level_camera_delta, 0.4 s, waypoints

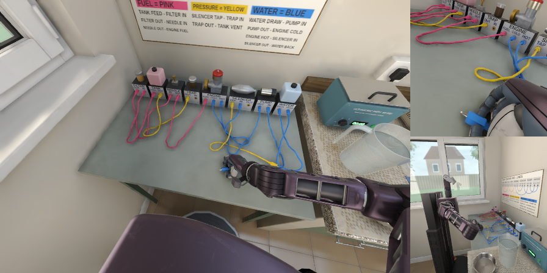R 74 533 205, -40 91 -5, -13 0 99, 1, tips 15 29 89, 16 49 90, 5 37 54, -8 34 48, -18 33 44. Base. Head 23 56. Camera 529, 0 83 56, 100 0 0

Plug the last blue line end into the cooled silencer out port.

R500480500500500500499t502515491i503485491m500501499r499502498l500501499 B500500500
